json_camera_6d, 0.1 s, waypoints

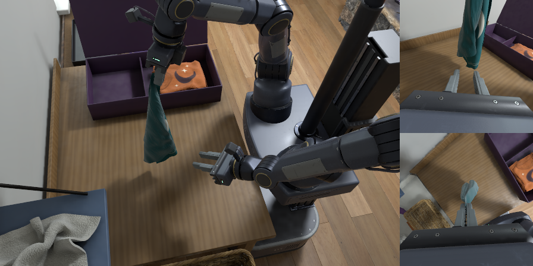R -101 -135 814, -24 59 77, 29 -72 63, 2. L 2 81 973, -80 -8 60, 47 -72 52, 30. Base. Camera 1040, 3 -57 -82
{"right": {"position": [-0.101, -0.135, 0.814], "rotation": [-0.926, -0.377, 0.003, 0.294, -0.716, 0.633], "gripper": 0.002}, "left": {"position": [0.002, 0.081, 0.973], "rotation": [-0.385, -0.694, -0.608, 0.466, -0.715, 0.521], "gripper": 0.030}, "base": [0.000, 0.000, 0.000]}

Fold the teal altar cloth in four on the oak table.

{"right": {"position": [-0.101, -0.135, 0.814], "rotation": [-0.933, -0.361, -0.010, 0.274, -0.724, 0.633], "gripper": 0.000}, "left": {"position": [0.001, 0.083, 0.973], "rotation": [-0.382, -0.695, -0.610, 0.469, -0.714, 0.520], "gripper": 0.030}, "base": [0.000, 0.000, 0.000]}
